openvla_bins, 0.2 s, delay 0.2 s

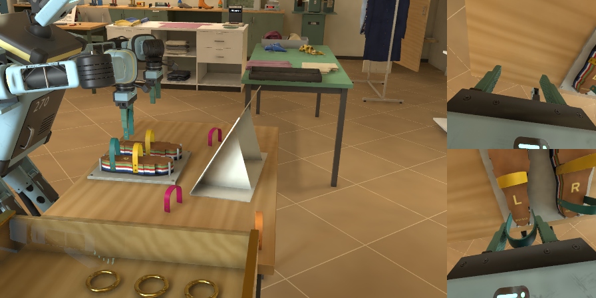R -349 -99 1650, -1 94 35, -10 35 -93, 57. L -286 -215 1902, -1 94 34, -10 34 -93, 81. Base. Camera 636, 2 -93 -35

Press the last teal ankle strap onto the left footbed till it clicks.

128 133 129 128 128 128 101 128 128 128 128 128 128 189 128 128 128
